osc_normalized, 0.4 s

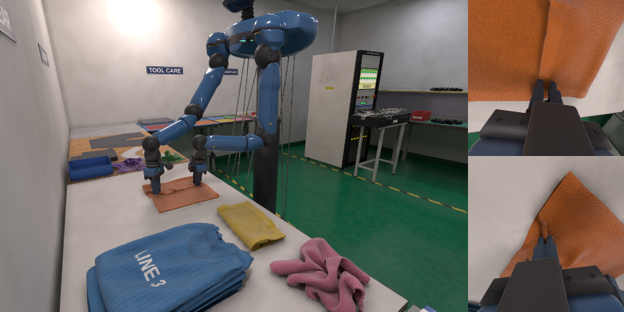R 572 40 803, -1 0 -100, -71 -71 0, 5. L 374 50 802, 0 -26 -97, 0 -97 26, 13. Base. Camera 819 1080 1278, -52 -80 -29, -84 55 -1

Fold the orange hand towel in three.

[-0.023, -0.061, -0.005, 0.007, -0.003, -0.135, 0.87, -0.011, 0.041, 0.000, 0.020, -0.019, -0.126, 0.71, 0.000, 0.000, 0.000]
